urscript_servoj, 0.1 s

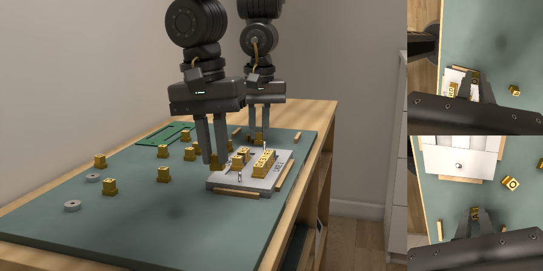R joints 103 15 -123 114 -58 0 -108, 449 -136 45, 0 0 -100, 92 40 0, 15. L joints 104 22 -115 118 -66 10 -82, 425 159 89, -12 -1 -99, 99 7 -12, 15. Torso joints 741. Base. Camera 165 732 307, 42 -86 -28, -90 -43 -3
servoj([1.8020, 0.2606, -2.1522, 1.9951, -1.0130, 0.0030, -1.8806]) # right
rq_move(220) # right
servoj([1.8201, 0.3877, -2.0002, 2.0616, -1.1561, 0.1694, -1.4316]) # left
rq_move(220) # left
set_torso([0.741])
set_base([0.000, 0.000, 0.0000])

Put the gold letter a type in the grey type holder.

servoj([1.8625, 0.2721, -2.1112, 2.0305, -1.0442, 0.0591, -1.8003]) # right
rq_move(255) # right
servoj([1.8210, 0.3883, -1.9997, 2.0637, -1.1562, 0.1693, -1.4303]) # left
rq_move(255) # left
set_base([0.000, 0.000, -0.0001])
